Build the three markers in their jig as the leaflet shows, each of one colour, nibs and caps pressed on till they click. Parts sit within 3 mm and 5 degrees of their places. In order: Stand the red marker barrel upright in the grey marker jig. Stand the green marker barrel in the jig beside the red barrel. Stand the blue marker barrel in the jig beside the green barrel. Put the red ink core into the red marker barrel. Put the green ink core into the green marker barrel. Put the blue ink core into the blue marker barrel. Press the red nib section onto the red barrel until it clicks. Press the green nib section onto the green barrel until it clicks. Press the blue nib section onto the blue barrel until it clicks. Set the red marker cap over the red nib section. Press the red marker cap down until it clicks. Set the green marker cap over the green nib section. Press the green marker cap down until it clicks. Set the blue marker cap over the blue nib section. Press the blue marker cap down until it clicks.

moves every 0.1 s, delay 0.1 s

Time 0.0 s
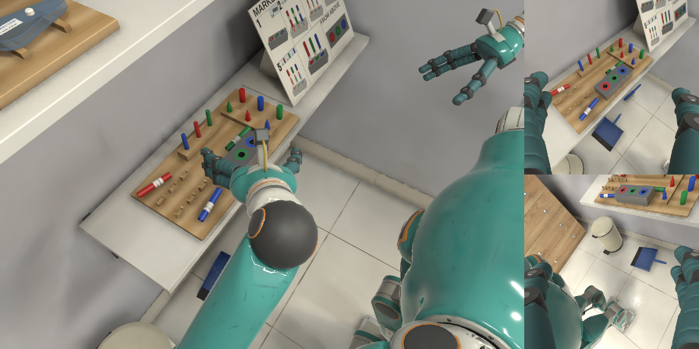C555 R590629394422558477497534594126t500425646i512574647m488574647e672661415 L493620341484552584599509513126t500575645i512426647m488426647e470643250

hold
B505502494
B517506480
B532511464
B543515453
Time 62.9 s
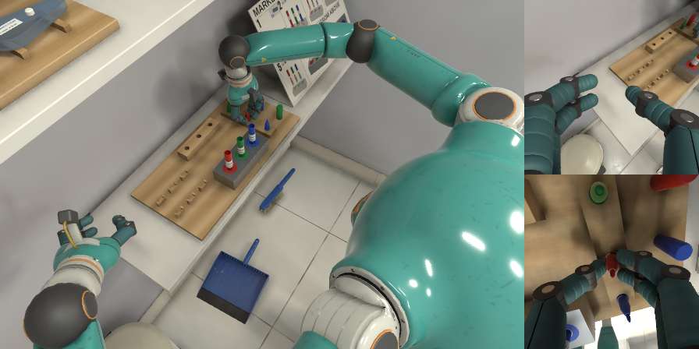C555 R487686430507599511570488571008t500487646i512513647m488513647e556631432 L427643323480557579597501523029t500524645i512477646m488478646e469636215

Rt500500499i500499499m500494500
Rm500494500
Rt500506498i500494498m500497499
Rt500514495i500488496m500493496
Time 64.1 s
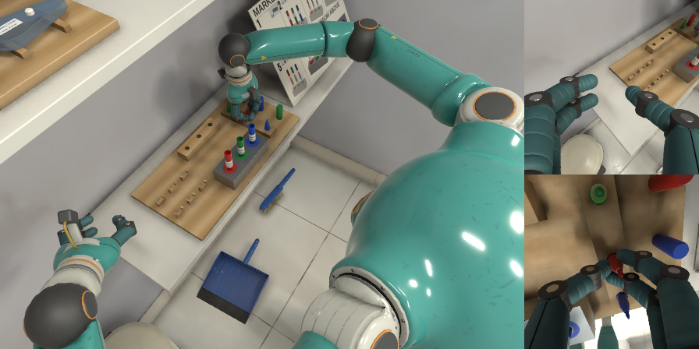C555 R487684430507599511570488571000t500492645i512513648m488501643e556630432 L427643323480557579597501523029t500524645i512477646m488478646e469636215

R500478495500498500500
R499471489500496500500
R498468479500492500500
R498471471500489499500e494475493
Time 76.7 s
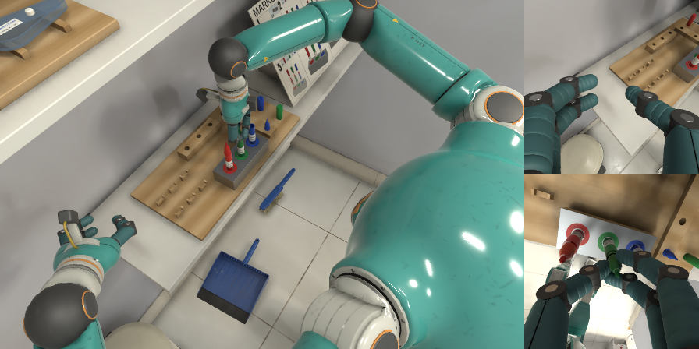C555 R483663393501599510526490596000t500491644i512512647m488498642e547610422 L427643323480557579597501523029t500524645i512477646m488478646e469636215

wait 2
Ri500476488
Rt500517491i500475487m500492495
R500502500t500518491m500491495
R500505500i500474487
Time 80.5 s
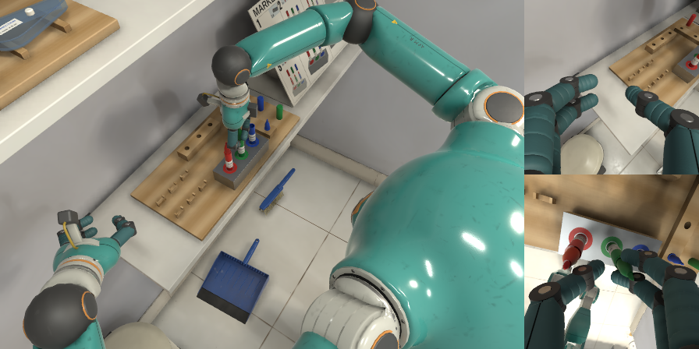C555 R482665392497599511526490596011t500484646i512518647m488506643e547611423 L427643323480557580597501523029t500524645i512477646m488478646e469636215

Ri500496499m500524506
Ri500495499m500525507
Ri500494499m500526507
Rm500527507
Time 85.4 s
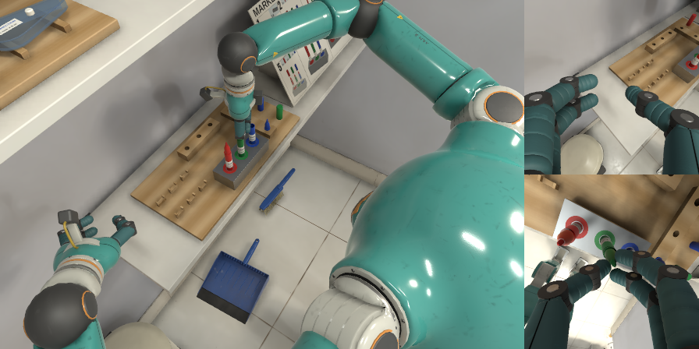C555 R485661395496599511509490599000t500492645i512511647m488504646e551610425 L427643323480557579597501523029t500524645i512477646m488478646e469636215

Rt500519490
Rt500517491i500480491m500491495
R500500500i500479490m500491495
R500500498503500498500t500517490m500490495
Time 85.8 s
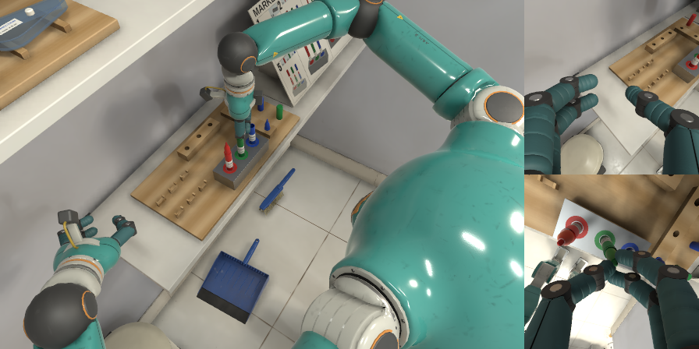C555 R485661394496599511509490599000t500496644i512511647m488502643e551610425 L427643323480557579597501523029t500524645i512477646m488478646e469636215

R499500496507500497500i500478490
R499501497
R500504499
R501506500
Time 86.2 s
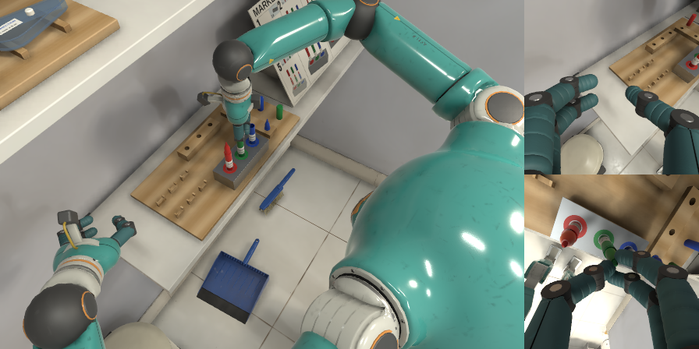C555 R484661393499599517509484598000t500496644i512511647m488501643e548608423 L427643323480557579597501523029t500524645i512477646m488478646e469636215

R501509500
R500512500e499502500
R500514501500500499500
R501516501t500518489i500479490
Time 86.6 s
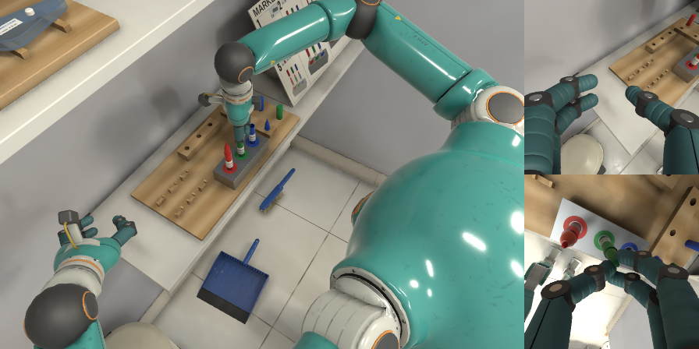C555 R484662393498599517509483598000t500497643i512512647m488501643e548608423 L427643323480557579597501523029t500524645i512477646m488478646e469636215

R501517501
R501517501
hold
R501516502
hold
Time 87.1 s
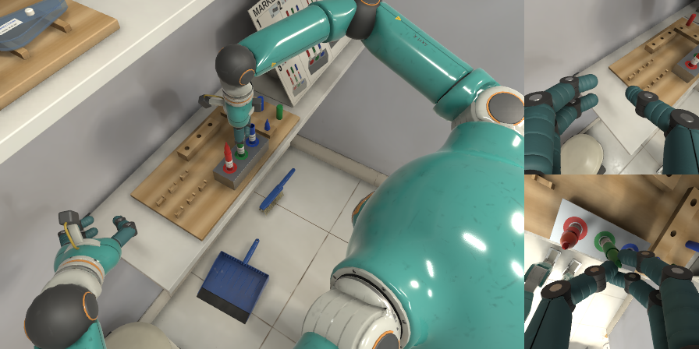C555 R484662393497598518509483598000t500498642i512514646m488502643e548608423 L427643323480557579597501523029t500524645i512477646m488478646e469636215

R501515502t500512494i500483495m500492497
R501508501499500499500t500504498i500494499m500497499
R500501500500500500500t500499500i500501500m500501500
R500500500t500498500i500502500m500502500
Rt500497500i500503500m500503500
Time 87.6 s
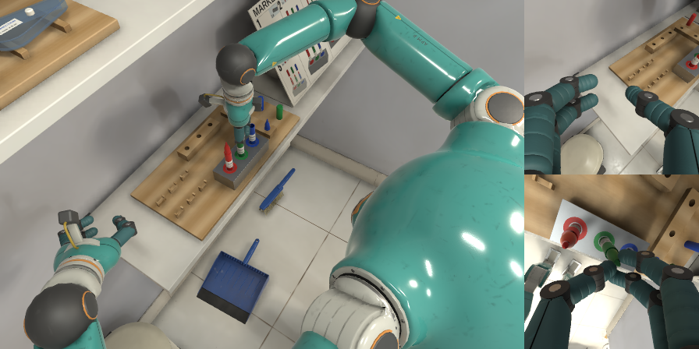C555 R484662393497598518509482598000t500496643i512515647m488503644e548608423 L427643323480557579597501523029t500524645i512477646m488478646e469636215

R500500500t500496500i500504500m500504500
R500498500t500486502i500511500m500515502
R500494500t500485502i500510500m500515502
R500490500t500487502i500505500m500513502
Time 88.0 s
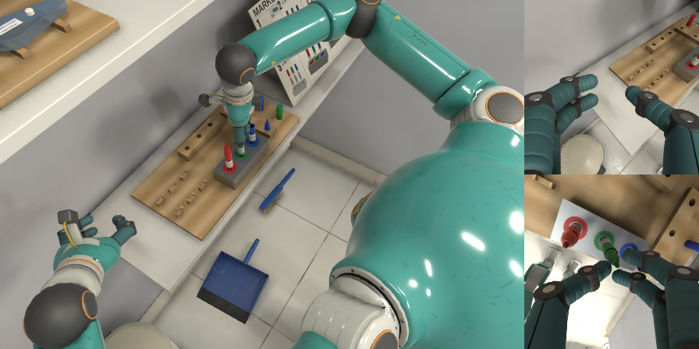C555 R484661393497598518509483598011t500488644i512522647m488511645e548608423 L427643323480557579597501523029t500524645i512477646m488478646e469636215

R500485500t500492501i500498500m500508501
R501483502t500498501i500494500m500502501
R505488509499502500500
R510497518499505500500
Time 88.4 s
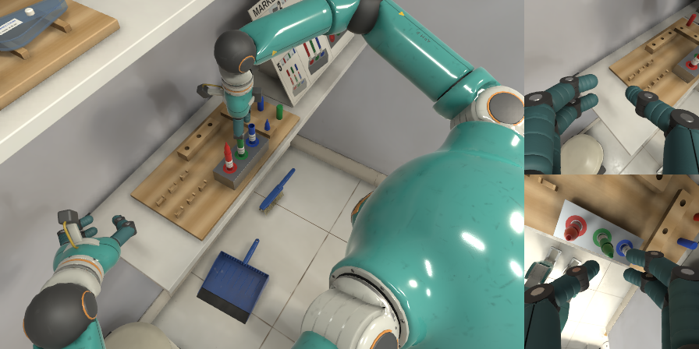C555 R485655394497598517509483598026t500478645i512522647m488520646e549605422 L427643323480557579597501523029t500524645i512477646m488478646e469636215

R515507526499510500500
R517512530499514500500
R516515529498515500500
R515517526498516500500
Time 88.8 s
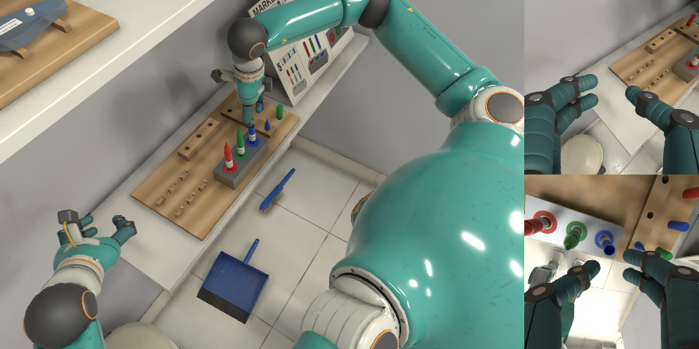C555 R492658405499599516525485596023t500479646i512520647m488520647e556606429 L427643323480557579597501523029t500524645i512477646m488478646e469636215

R515520524499517500500
R513522523499516500500
R512526521499514500500
R511528518499513499500
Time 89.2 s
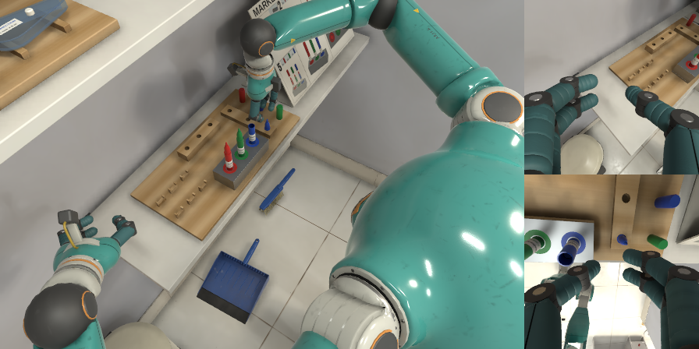C555 R498667415503599513548487587023t500479646i512520647m488520647e564611435 L427643323480557579597501523029t500524645i512477646m488478646e469636215

R506524512499509499500
R502518506500504500500
R501509501
hold
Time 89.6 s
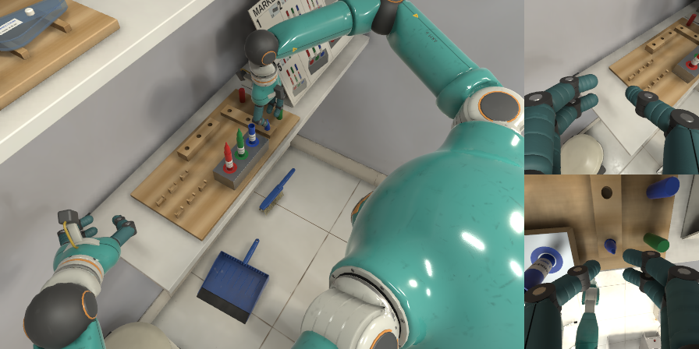C555 R501676420505599512557487581023t500479646i512520647m488520647e567616437 L427643323480557579597501523029t500524645i512477646m488478646e469636215

hold
hold
R499504501
R499509501
R499516501e499504500
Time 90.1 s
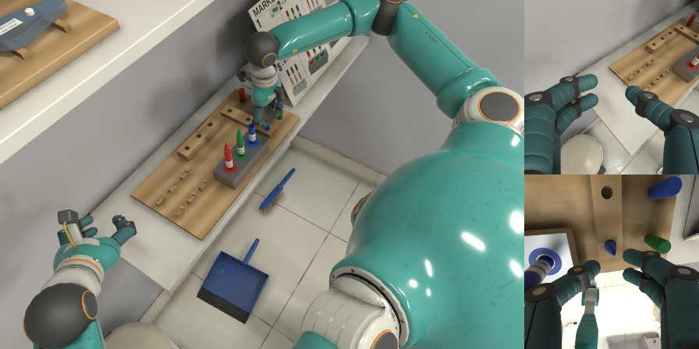C555 R501677420505599512557487581023t500479646i512520647m488520647e568617438 L427643323480557579597501523029t500524645i512477646m488478646e469636215

R499521501t500504500i500496500m500496500
R500518501t500505500i500495500m500495500
R500512500t500505500i500495500m500495500
R500506500t500505500i500495500m500495500
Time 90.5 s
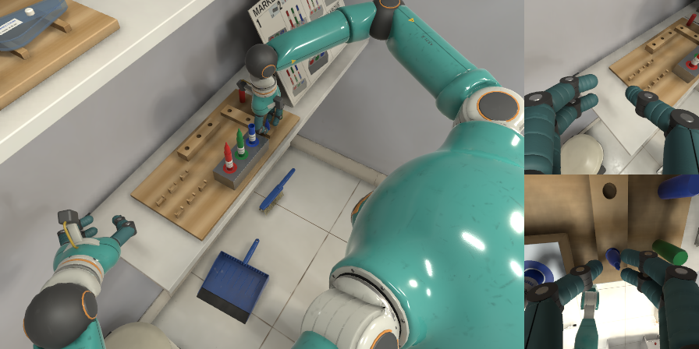C555 R501685420505599512557487581017t500483646i512517647m488516647e567620438 L427643323480557579597501523029t500524645i512477646m488478646e469636215

Rt500505500i500495500m500495500
Rt500505500i500495500m500495500
Rt500505500i500500499m500495500
Rt500500499m500495500
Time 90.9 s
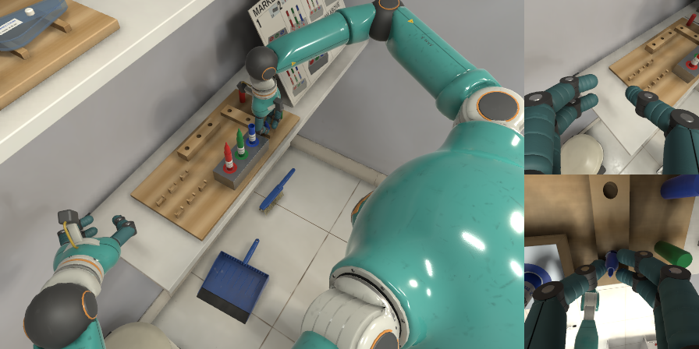C555 R501686420505599512557487581008t500487646i512513647m488511647e567620438 L427643323480557579597501523029t500524645i512477646m488478646e469636215

Rt500500499i500500499m500495500
Rt500502500m500499500
Rt500510497i500493498m500495497
Rt500518492i500487495m500490494
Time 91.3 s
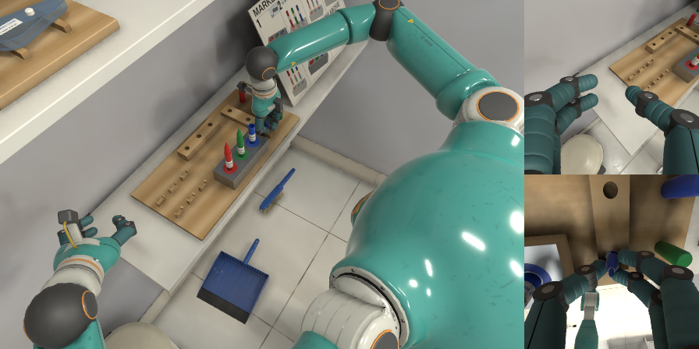C555 R501686420505599512557487581006t500488646i512514646m488507647e567620438 L427643323480557579597501523029t500524645i512477646m488478646e469636215

Rt500521489i500483493m500486493
Rt500517490i500481492
R500499500t500516492m500492496
R500497500i500480491
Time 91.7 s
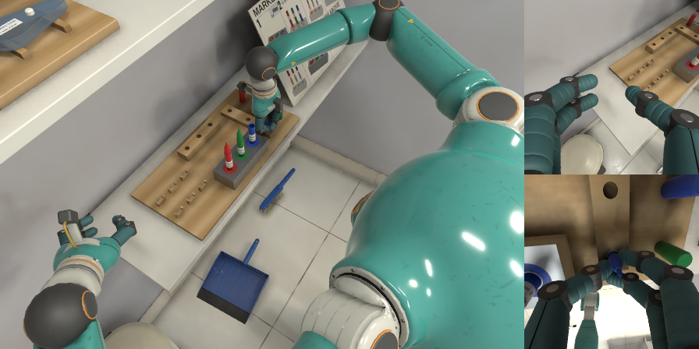C555 R501686420505599512557487581000t500493644i512515647m488500643e567620438 L427643323480557579597501523029t500524645i512477646m488478646e469636215

R500494500t500515492
R500490500
R500486500
R499479498500498500500
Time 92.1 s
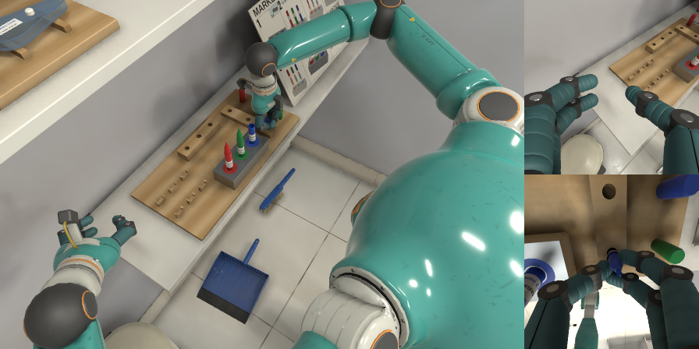C555 R501683420505599512557487581000t500493644i512515647m488500643e567619438 L427643323480557579597501523029t500524645i512477646m488478646e469636215

R499472496500495500500
R498468491500491500500
R496468487500487500500
R494471482500486500500
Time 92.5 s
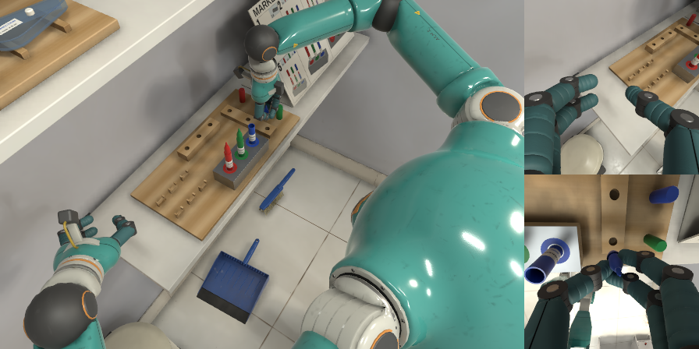C555 R500670417503599513548487587000t500493644i512515647m488500643e567614437 L427643323480557579597501523029t500524645i512477646m488478646e469636215

R494474479500486499500
R493478476500488499500
R492482475500490500500
R494491480500494500500
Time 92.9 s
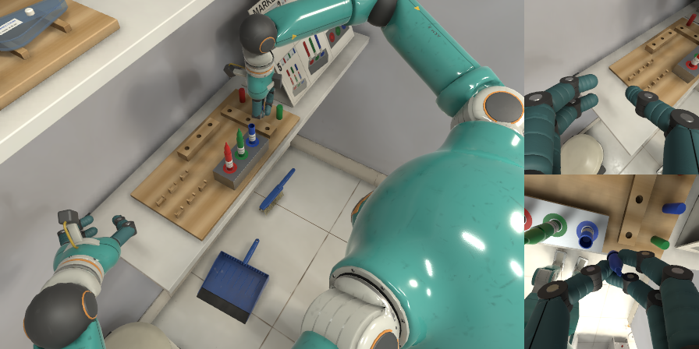C555 R496659408501599513530487594000t500493644i512515647m488500643e563608433 L427643323480557579597501523029t500524645i512477646m488478646e469636215

R496498487500497500500
R498500494
R499500498
Rt500515493i500479491
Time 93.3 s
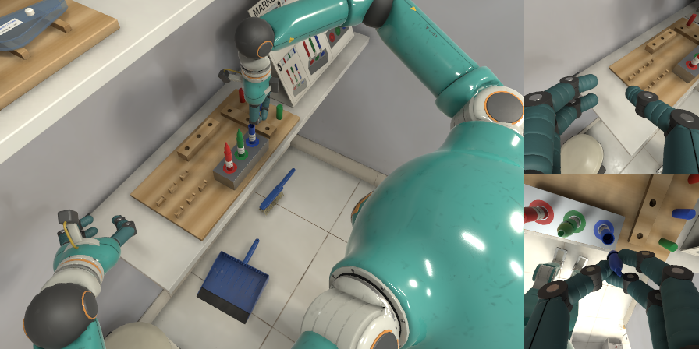C555 R495658403500599513526487596000t500493644i512515647m488500643e559607431 L427643323480557579597501523029t500524645i512477646m488478646e469636215

hold
hold
R496501501499500500500
R492502501
